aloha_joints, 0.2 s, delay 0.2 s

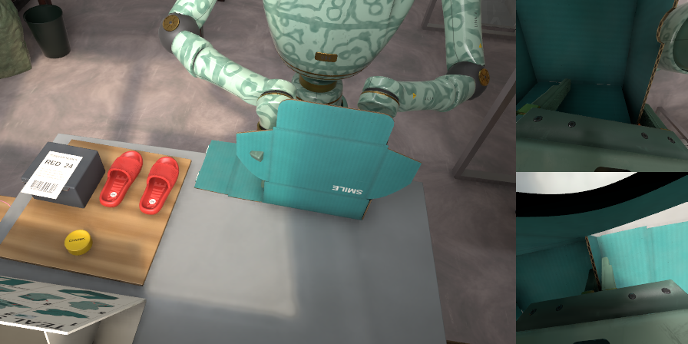R joints 64 25 -76 89 79 -99 94, 525 -108 817, 23 -1 -97, -3 -100 0, 2. L joints 49 19 -54 96 94 -133 2, 456 94 833, 0 -1 -100, -97 23 0, 108. Torso joints 319. Base. Camera 1115 -76 1557, -64 -6 -77, -14 99 4
[0.854, 0.325, -0.937, 1.681, 1.640, -2.325, 0.033, 0.98, 1.125, 0.428, -1.332, 1.554, 1.374, -1.728, 1.648, 0.02, 0.319, 0.000, 0.000, 0.000]

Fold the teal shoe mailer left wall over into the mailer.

[0.800, 0.378, -0.881, 1.737, 1.528, -2.293, -0.527, 0.98, 1.107, 0.426, -1.337, 1.535, 1.344, -1.695, 1.615, 0.00, 0.318, 0.000, 0.000, 0.000]
